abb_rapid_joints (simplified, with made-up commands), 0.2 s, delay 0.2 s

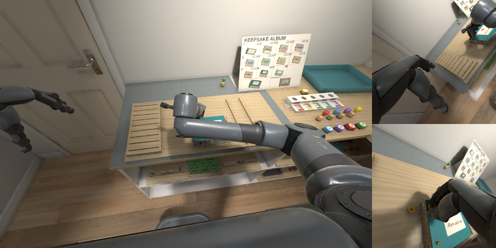R joints 45 42 -63 118 23 -107 107, 528 -100 76, 1 -1 -100, 81 -59 1, 14, tips 17 32 123, 25 64 124, 6 61 124, -14 43 56. L joints 67 146 -64 136 -48 46 164, 372 295 307, 0 1 -100, -94 34 0, 96, tips 17 13 122, 29 -106 123, 6 -107 125, -18 -107 121. Torso joints 675. Base. Head -8 52. Camera 124 -10 573, 61 -9 -79, -14 -99 0
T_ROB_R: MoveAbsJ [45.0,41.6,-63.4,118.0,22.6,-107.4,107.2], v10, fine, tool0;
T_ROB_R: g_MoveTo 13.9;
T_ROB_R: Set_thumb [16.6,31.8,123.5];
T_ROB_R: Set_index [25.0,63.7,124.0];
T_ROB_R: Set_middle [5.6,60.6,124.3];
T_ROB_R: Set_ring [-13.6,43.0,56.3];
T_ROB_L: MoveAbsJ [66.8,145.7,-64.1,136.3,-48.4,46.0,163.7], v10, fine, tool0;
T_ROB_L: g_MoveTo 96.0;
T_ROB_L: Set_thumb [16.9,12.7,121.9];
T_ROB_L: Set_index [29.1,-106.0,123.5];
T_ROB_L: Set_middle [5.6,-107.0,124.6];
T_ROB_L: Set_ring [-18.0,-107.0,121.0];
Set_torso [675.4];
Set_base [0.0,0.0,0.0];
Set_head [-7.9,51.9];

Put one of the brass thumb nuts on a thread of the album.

T_ROB_R: MoveAbsJ [45.0,41.7,-63.4,117.8,22.5,-107.4,107.1], v10, fine, tool0;
T_ROB_R: g_MoveTo 20.2;
T_ROB_R: Set_thumb [16.4,27.8,123.8];
T_ROB_R: Set_index [25.1,67.6,124.2];
T_ROB_R: Set_middle [5.6,64.5,124.3];
T_ROB_R: Set_ring [-13.4,43.0,56.3];
T_ROB_L: MoveAbsJ [66.8,145.7,-64.1,136.3,-48.4,46.0,163.8], v10, fine, tool0;
T_ROB_L: Set_thumb [16.8,12.6,122.0];
T_ROB_L: Set_middle [5.6,-106.9,124.6];
